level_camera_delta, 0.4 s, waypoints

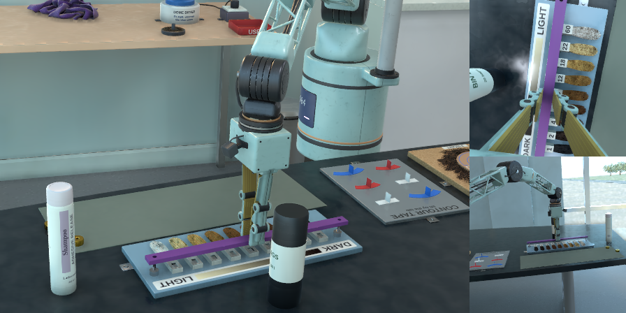R 78 770 1428, 0 100 0, -44 -1 90, 25. Camera 839, 2 39 92, 100 -5 0

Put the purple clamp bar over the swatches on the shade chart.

R499503500500500500497
